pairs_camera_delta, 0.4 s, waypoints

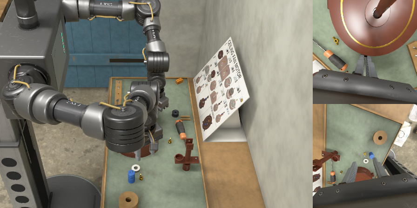R -40 175 1394, -4 72 69, -84 35 -41, 46. L -8 49 1708, -4 73 68, -73 -48 48, 8. Base. Camera 1294, 4 -73 -69

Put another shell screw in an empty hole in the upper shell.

R: position x=+0 y=+0 z=+0 | L: position x=+0 y=+7 z=+6 grip=-2 | base forward=+0 left=+0 turn_left=+0.0
